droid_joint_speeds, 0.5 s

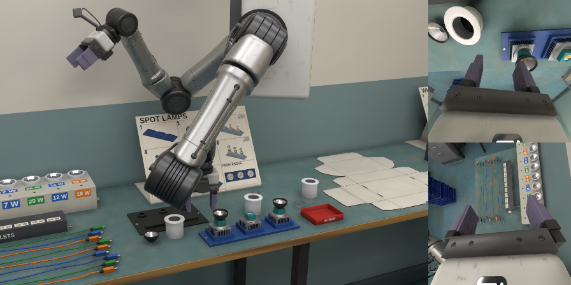R joints 45 4 -31 114 28 -94 19, 555 8 493, 63 50 -60, 56 -82 -10, 94. L joints 32 35 -97 127 28 -89 22, 191 98 108, 0 0 -100, -96 -27 0, 58. Torso joints 533. Base. Camera 28 1459 746, 9 -95 -31, -100 -10 1

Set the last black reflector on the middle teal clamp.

[0.00, 0.00, 0.00, 0.00, 0.00, 0.00, 0.00, 0.00, 0.37, 0.07, -0.02, -0.25, 0.37, 0.29, -0.89, 0.38, 0.000, 0.000, 0.000, 0.000]
